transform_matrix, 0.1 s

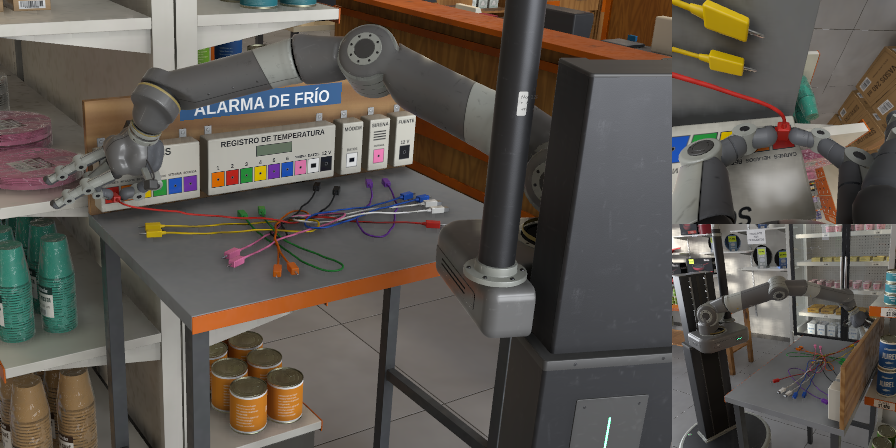R 595 704 57, 42 34 -84, -37 91 18, 13, tips 0 -20 157, 30 125 156, 0 16 159, -30 126 156. Camera -1176 635 687, 91 -20 -36, -20 -98 4
matrix: -0.827 -0.373 0.421 0.595 -0.237 0.910 0.340 0.704 -0.510 0.181 -0.841 0.057; gripper: 0.013; thumb: 0.000 -0.020 0.157; index: 0.030 0.125 0.156; middle: 0.000 0.016 0.159; ring: -0.030 0.126 0.156

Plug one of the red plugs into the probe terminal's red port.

matrix: -0.828 -0.373 0.419 0.591 -0.239 0.910 0.340 0.703 -0.508 0.181 -0.842 0.057; gripper: 0.023; thumb: 0.000 -0.025 0.157; index: 0.030 0.126 0.156; middle: 0.000 0.022 0.160; ring: -0.030 0.126 0.155
